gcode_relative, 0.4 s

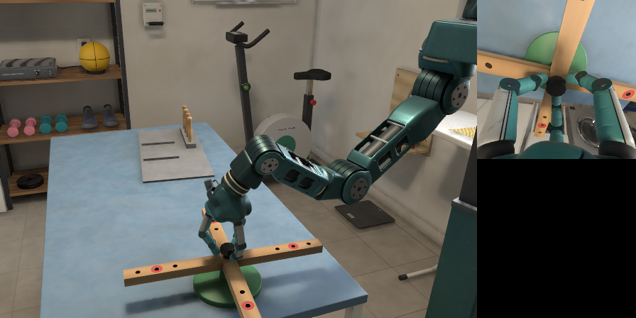R 176 577 100, 1 -1 -100, -58 -82 0, 34, tips 0 -26 153, 23 13 152, -21 12 153. Base. Camera -493 1038 673, 74 -54 -40, -58 -81 2

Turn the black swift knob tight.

G91 G1 X-0.4 Y0.2 Z0.3 A0.3 B0.4 C-10.0 S16.0
M100 (thumb) 0.0 4.0 -1.6
M100 (index) -6.5 -2.9 -2.8
M100 (middle) 6.1 -3.2 -3.1
